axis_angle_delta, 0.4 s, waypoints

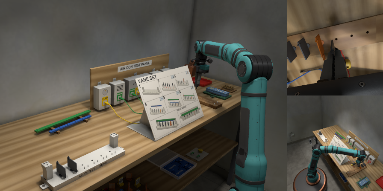R 663 -363 120, 0 1 -100, -100 -6 0, 2. Base. Camera -306 1039 649, 67 -65 -36, -67 -74 6

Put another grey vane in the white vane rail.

position: 6.2 7.9 11.1; rotation: 0.00 0.03 1.00 6.2; gripper: 0.0
base: 0.0 0.0 0.0
